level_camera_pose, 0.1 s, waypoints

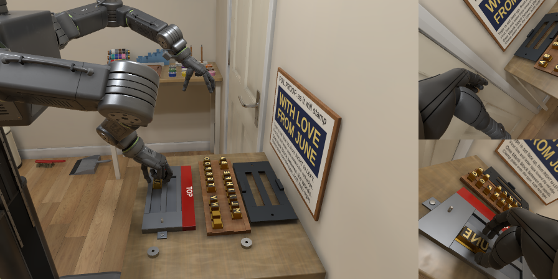R -155 517 721, 0 100 0, 100 0 5, 32, tips 12 17 104, 20 61 105, 6 62 105, -9 34 55, -18 33 49. L -41 342 1032, 0 100 0, -99 0 16, 81, tips 13 10 103, 18 -89 104, 3 -90 105, -11 -90 102, -24 -88 86. Base. Camera 555, 0 47 88, 100 0 0
R461629430500600500600500505032t500500500i500500500m500500500r500500500l500500500 L490586508500600500401500516081t500500500i500500500m500500500r500500500l500500500 B500500500

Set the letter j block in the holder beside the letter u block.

R464625429500600500600500505031
